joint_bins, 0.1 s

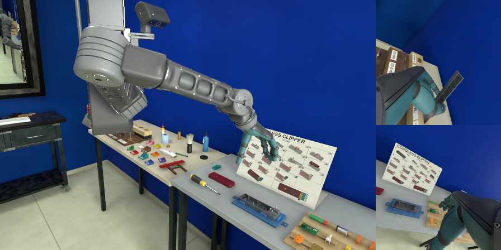R joints 38 126 -49 124 106 -34 8, 392 -509 1217, 0 0 -100, 100 0 0, 96, tips 15 -12 123, 21 106 124, 4 106 125, -13 107 122. L joints -28 27 74 73 90 -40 37, 193 870 1046, 98 2 -19, 8 -94 32, 11, tips 15 -28 124, 15 -65 125, 6 -45 64, -10 -42 57. Torso joints 497. Base. Camera -79 -1050 1534, 38 88 -30, 92 -39 3

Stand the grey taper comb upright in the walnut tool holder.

128 128 128 128 128 128 128 255 128 128 128 128 128 128 128 128 128 128 128 128 141 130 135 115 136 133 109 0 128 128 128 128 128 128 128 128 128 128 128 128 128 128 128 128
